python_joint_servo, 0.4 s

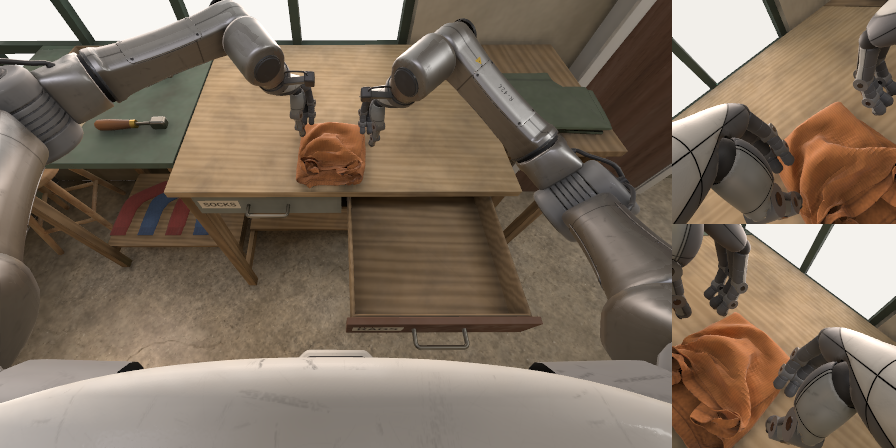R joints 49 34 -31 93 -136 83 -145, 661 -79 907, -10 10 -99, 97 21 -8, 30, tips 15 27 134, 25 74 135, 7 74 136, -11 74 131. L joints 69 45 -62 85 -117 64 -134, 687 75 914, -12 -10 -99, -97 21 10, 30, tips 15 -28 134, 25 -74 135, 6 -74 135, -11 -74 131. Torso joints 705. Base. Head 0 59. Camera 125 0 1388, 51 0 -86, 0 -100 0
right.servo_j([0.855, 0.590, -0.550, 1.631, -2.373, 1.448, -2.529])
right.gripper.move(0.030)
right.move_thumb(0.015, 0.027, 0.134)
right.move_index(0.025, 0.074, 0.135)
right.move_middle(0.007, 0.074, 0.136)
right.move_ring(-0.011, 0.074, 0.131)
left.servo_j([1.198, 0.777, -1.081, 1.485, -2.044, 1.115, -2.335])
left.gripper.move(0.030)
left.move_thumb(0.015, -0.028, 0.134)
left.move_index(0.025, -0.074, 0.135)
left.move_middle(0.006, -0.074, 0.135)
left.move_ring(-0.011, -0.074, 0.131)
torso.move(0.705)
base.move(0.000, 0.000, 0.000)
head.move(0.001, 1.028)

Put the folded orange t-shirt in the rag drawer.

right.servo_j([0.964, 0.479, -0.570, 1.290, -2.387, 1.319, -2.666])
right.gripper.move(0.031)
right.move_ring(-0.011, 0.073, 0.131)
left.servo_j([1.208, 0.667, -1.077, 1.198, -2.004, 1.026, -2.520])
left.move_thumb(0.015, -0.027, 0.134)
